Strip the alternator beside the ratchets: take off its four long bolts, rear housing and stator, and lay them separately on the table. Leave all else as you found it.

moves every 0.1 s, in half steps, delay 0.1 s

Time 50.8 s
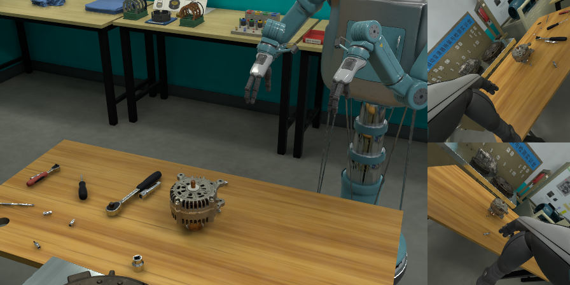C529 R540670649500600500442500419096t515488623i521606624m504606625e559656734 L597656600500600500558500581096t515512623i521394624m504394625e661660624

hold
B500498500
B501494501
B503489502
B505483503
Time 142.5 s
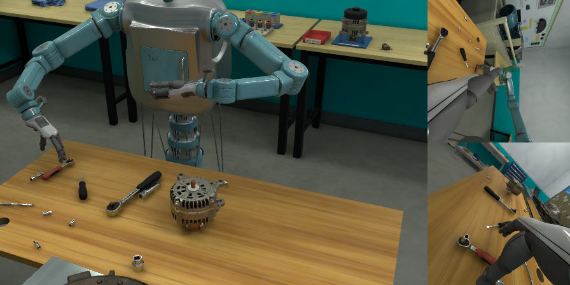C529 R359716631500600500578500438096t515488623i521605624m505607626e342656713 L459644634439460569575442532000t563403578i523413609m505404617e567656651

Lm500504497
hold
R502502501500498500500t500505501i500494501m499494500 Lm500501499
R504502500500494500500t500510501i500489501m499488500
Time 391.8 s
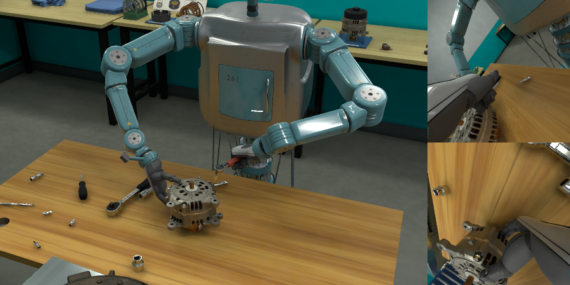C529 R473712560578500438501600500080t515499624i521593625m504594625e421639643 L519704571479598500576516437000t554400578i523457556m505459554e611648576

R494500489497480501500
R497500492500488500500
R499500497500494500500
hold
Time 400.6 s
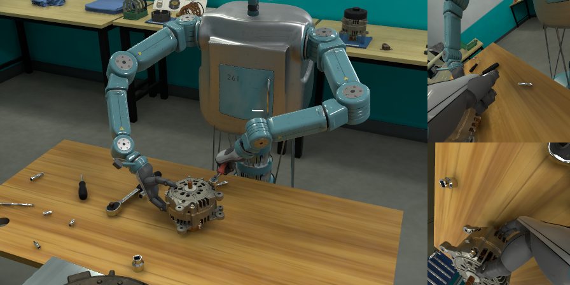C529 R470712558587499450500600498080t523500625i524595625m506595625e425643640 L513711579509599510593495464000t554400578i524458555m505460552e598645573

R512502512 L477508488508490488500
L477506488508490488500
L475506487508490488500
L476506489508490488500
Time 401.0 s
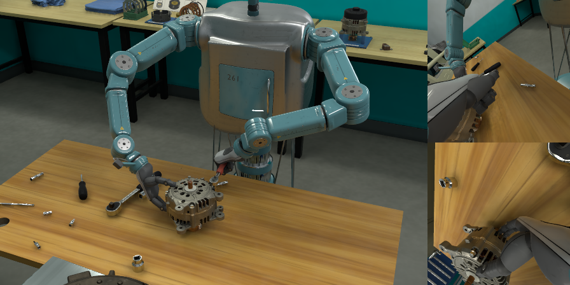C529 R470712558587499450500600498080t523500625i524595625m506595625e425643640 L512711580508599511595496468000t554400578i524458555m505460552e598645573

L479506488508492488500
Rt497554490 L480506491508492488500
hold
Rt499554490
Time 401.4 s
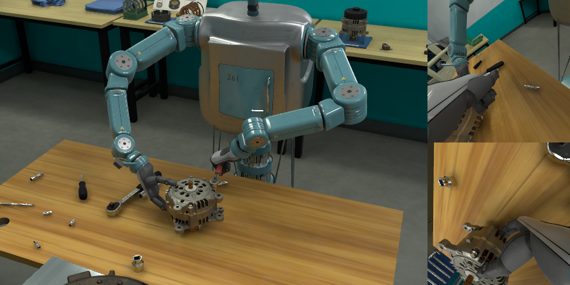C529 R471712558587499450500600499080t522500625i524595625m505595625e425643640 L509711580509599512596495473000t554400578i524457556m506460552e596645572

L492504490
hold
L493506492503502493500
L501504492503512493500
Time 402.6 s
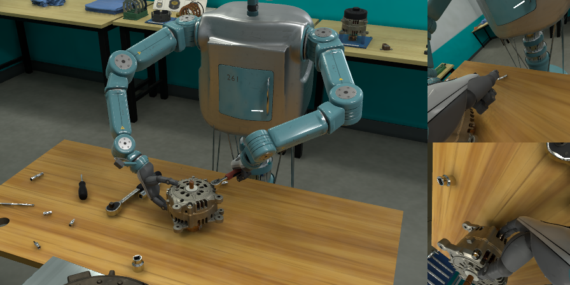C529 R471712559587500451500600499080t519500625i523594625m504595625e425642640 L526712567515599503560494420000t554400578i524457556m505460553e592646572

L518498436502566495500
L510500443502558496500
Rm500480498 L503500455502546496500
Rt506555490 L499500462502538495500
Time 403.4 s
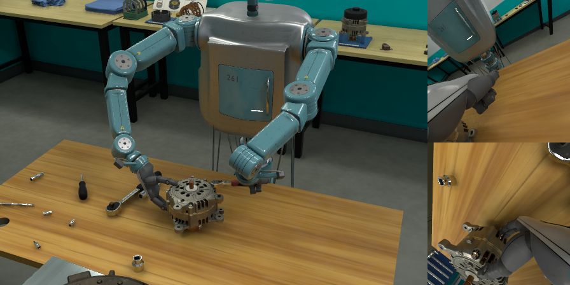C529 R471712558587500451499600499080t520500625i523595625m504595625e425642640 L532712548515599495500495400000t554400578i524457556m505460553e564645577

L487500553500450496500e579498481
L478498563502442496500e576502488
L468500567502436496500e568506495
Ri497462496 L456500564502432496500e553506500
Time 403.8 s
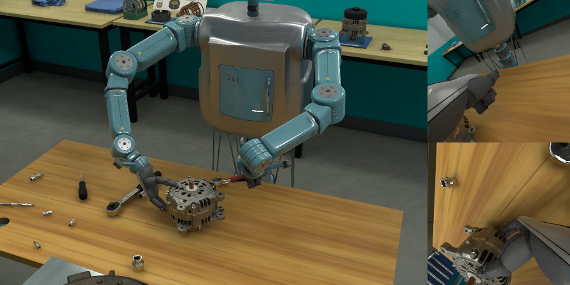C529 R470712557587500451498600498080t522500625i523595625m504595625e425642640 L531712558515599499530494405000t554400578i524458556m505459553e583645572

Rm499480498 L449504556502432496500e537506501
Rt500554489 L441504548502430495500
L444508543503432493500
Rm501481498 L442506535502434495500
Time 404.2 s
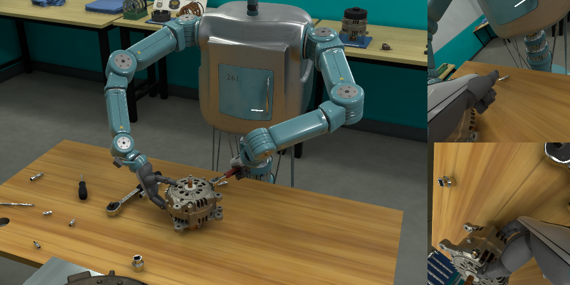C529 R470712560587500451499600499080t521499625i521594625m503594625e424642641 L523711571513599504570494428000t554400578i524457556m506460553e595646573

Rt504555490i500463497 L439506529502436495500
L438508520502440496500e478488495
L438508512502442496500e470484493
L444506503503448497500e465488495
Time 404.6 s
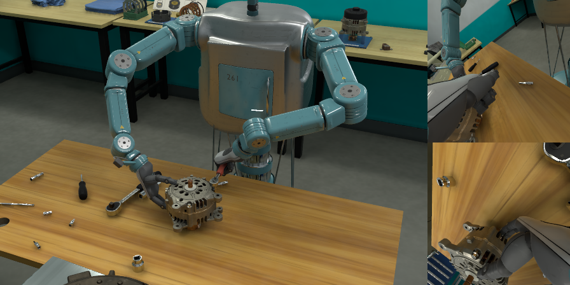C529 R470712560587500451499600499080t520499625i521594625m503594625e424642641 L511711579510599509594494468000t554400578i524457556m506460553e596644572

L452508498503458497500e466492498
L491508491503494497500e486498498
L534508487503536497500e513508501
L568508471503568497500e527530508
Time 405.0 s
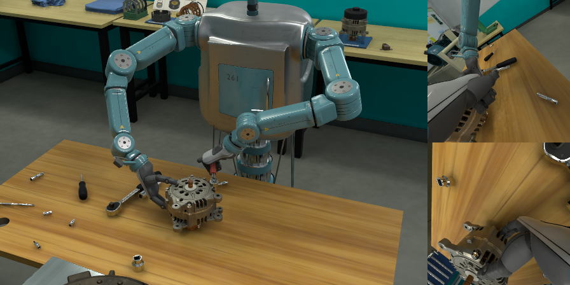C529 R470712560587500451499600499080t520499625i521594625m503594625e424642640 L503711581507599512600494494000t554400578i524457556m506460553e592642571

L582506460506586496500e516536509
L585506444507596494500e489524506
L579504426507604494500e453508501
Rt505555490 L566504411507606494500e418498498
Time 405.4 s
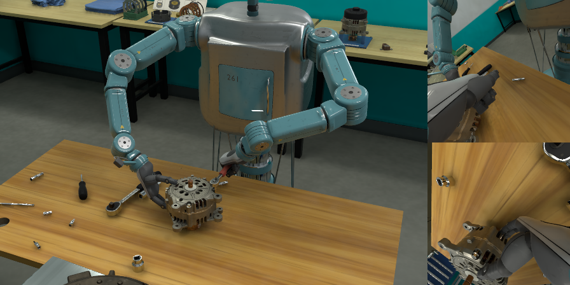C529 R471712560587500451499600499080t520499625i521594625m503594625e424642640 L519711574513599506581493442000t554400578i524457556m506460553e597646573

L550506404507604494500e384490500
L530504413505588494500e371486508
L511504437504562495500e383490516
L503502455502542495500
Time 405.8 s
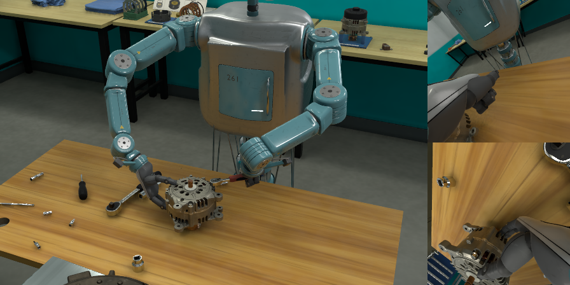C529 R470712559587500451499600499080t520499625i521594625m503594625e424642640 L531711556515599498524494403000t554400578i524457556m505459553e580645573

L501502459501536494500
L500502471502526495500
L501502487502512496500
hold
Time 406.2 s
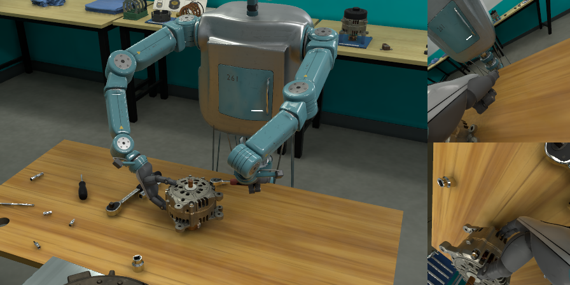C529 R470712559587500451499600499080t520499625i522594625m503594625e425642640 L531711548514599494496495400000t554400578i524458556m505459553e560644578

hold
hold
Rt505555490
hold
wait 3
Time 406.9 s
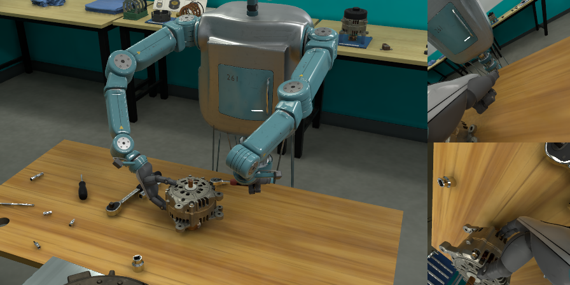C529 R470712559587500451499600499080t520499625i522594625m503594625e425642640 L531711547515599494494494400000t554400578i524457556m505459553e559645579

hold
hold
hold
hold
hold
hold
hold
hold
hold
hold
hold
hold
hold
hold
Rt506555490
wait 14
L502502514502486496500
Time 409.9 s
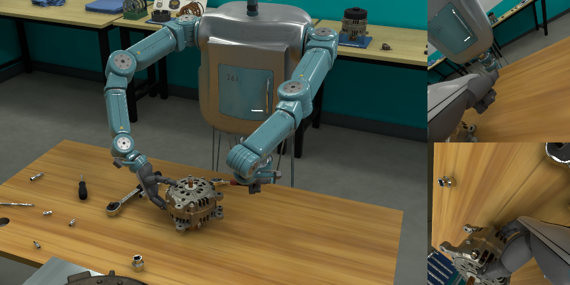C529 R470712559587500451499600499080t521499625i522594625m503594625e425642640 L531711547515599494494494400000t554400578i524457556m505459553e559645579

Rt505556490 L503502532502474496500
L502504538501470498500
L499502541503468497500
Rm500481498 L497502540503468497500
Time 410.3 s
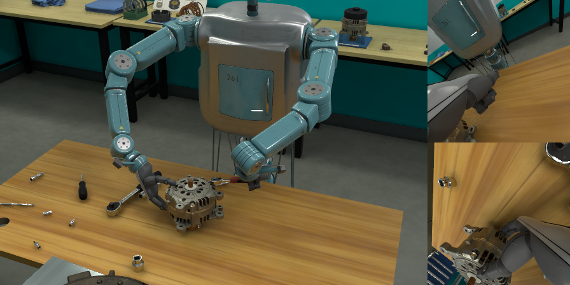C529 R470712559587500451499600499080t521499625i522594625m503594625e425642640 L531711553516599495510494401000t554400578i524457556m505459553e572644574

L493504541503468499500
L492504538501470498500
L490502542502468496500e537498495
L475502561502444496500
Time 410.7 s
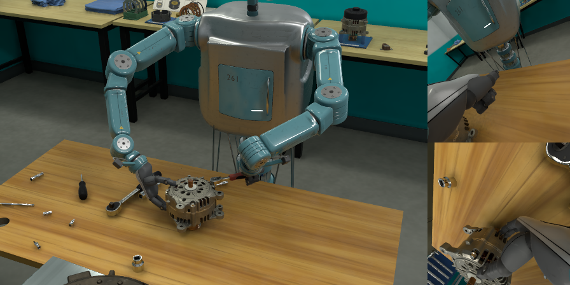C529 R470712559587500451499600499080t521499625i522594625m503594625e425642640 L530711562516599499532494405000t554400578i524457556m505459553e583645573

L454504578499418497500
L433504582499402497500
Rt504556489 L419504569501400498500e524496500
L415506552501408498500e497488497
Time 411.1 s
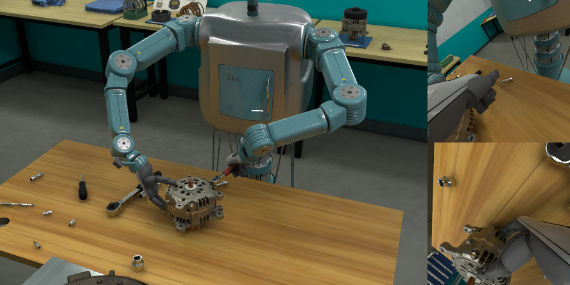C529 R470712559587500451499600499080t521499625i522594625m503594625e425642640 L520711577515599507580492440000t554400578i524457556m505460553e596646573

L415508534500416500500e472486494
L417508520500424500500
L422508507501430498500
L445508500501450498500
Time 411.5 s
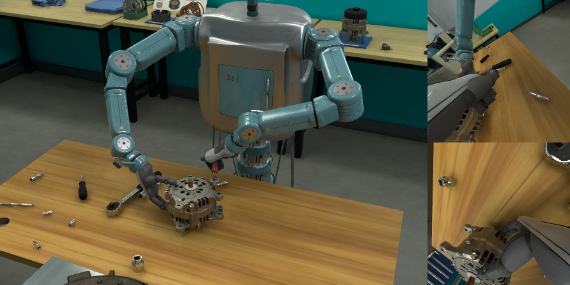C529 R470712559587500451499600499080t520499625i522594625m503594625e424642640 L502711584508599513600493497000t554400578i524457556m506460553e593643572

L498508499501500498500
Rt505556489 L547506497503546497500
L575506490503572497500
L579504481505580498500e536522507
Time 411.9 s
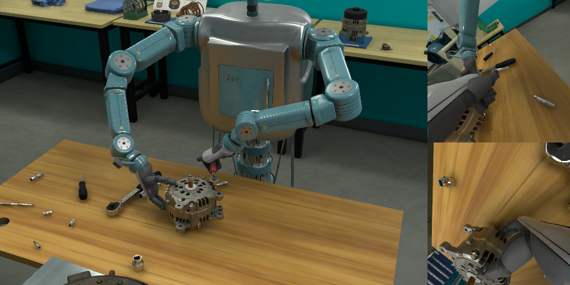C529 R470712559587500451499600499080t520499625i522594625m503594625e424642640 L504711583509599512599492492000t554400578i524457556m506460553e591642571

L583506467505588498500e522534510
Rt506556489 L584506450505596498500
L581504433506602496500
L568504417506606496500
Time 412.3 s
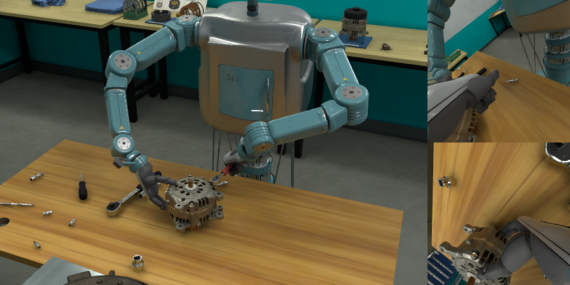C529 R470712559587500451499600499080t520499625i522594625m503594625e424642640 L522711575514599506575493434000t554400578i524457556m505460553e598646573

L549502415506598496500
L531502422506584496500
hold
L496502514500490496500e505496498
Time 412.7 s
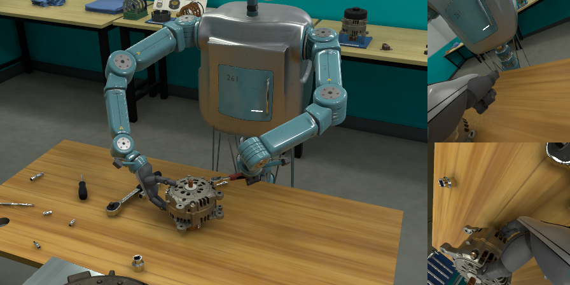C529 R470712559587500451499600499080t521499625i522594625m503594625e424642640 L531711559516599499522496403000t554400578i524457556m505460553e583646573

L480504559497442497500e563500496
L459504580497414497500e580504499
L440504585499402497500e565506503
Rt505556489 L422506577499398497500e539502502
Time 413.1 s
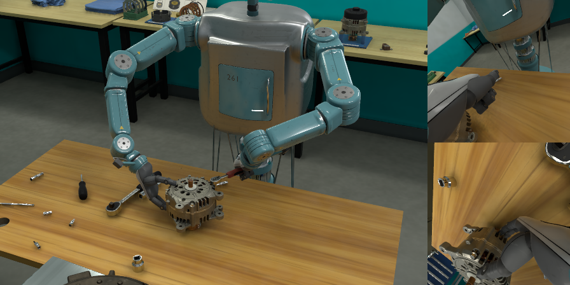C529 R470712559587500451499600498080t521499625i522594625m503594625e425642640 L526711571516599504561493421000t554400578i524457556m505460553e592646572

L415506558501402498500e509496500
L415506538501412498500e485492495
L419506523501422498500e463488494
L423508511501428498500
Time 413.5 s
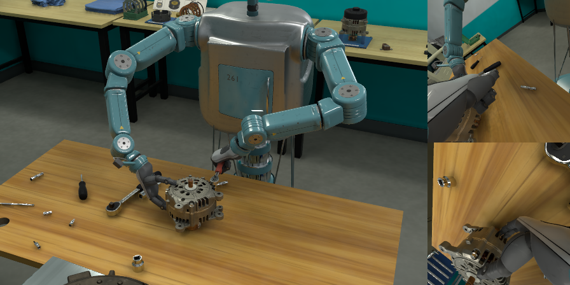C529 R470712559587500451499600499080t521499625i522594625m503594625e424642640 L508711583511599512597492478000t554400578i524457556m505460553e596645572

L429510501500436500500
L475508497501478498500
L529508498502530496500
L567506493503564497500
